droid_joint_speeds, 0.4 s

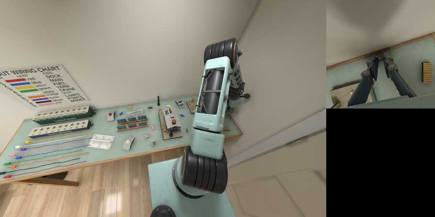R joints 24 57 -34 93 30 25 27, 390 -489 60, -2 -34 -94, -100 6 -1, 15. Torso joints 410. Base. Head -11 52. Camera -6 120 739, 60 -12 -79, -20 -98 0

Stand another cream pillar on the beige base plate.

[-0.16, -0.16, -0.13, 0.06, -0.06, 0.14, 0.09, 1.00, 0.000, 0.000, 0.000, 0.000, 0.00, 0.00]
